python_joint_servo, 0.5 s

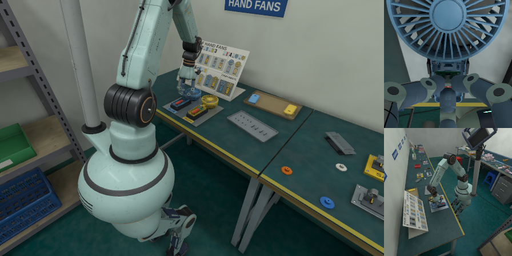R joints -22 25 106 3 55 141, 363 184 69, -26 0 -97, -48 -87 13, 4, tips 0 -12 146, 10 6 146, -6 3 144. Torso joints 258. Base. Camera -263 -483 572, 56 54 -63, 70 -72 0
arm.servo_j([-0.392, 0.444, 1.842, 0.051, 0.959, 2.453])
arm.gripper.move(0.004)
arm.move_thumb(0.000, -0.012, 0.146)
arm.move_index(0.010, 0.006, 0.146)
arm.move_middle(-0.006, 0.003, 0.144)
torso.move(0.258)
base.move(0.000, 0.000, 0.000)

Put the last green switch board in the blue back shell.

arm.servo_j([-0.410, 0.460, 1.859, 0.012, 0.923, 2.465])
arm.gripper.move(0.000)
arm.move_thumb(0.000, -0.008, 0.144)
arm.move_index(0.007, 0.001, 0.144)
arm.move_middle(-0.006, 0.003, 0.143)
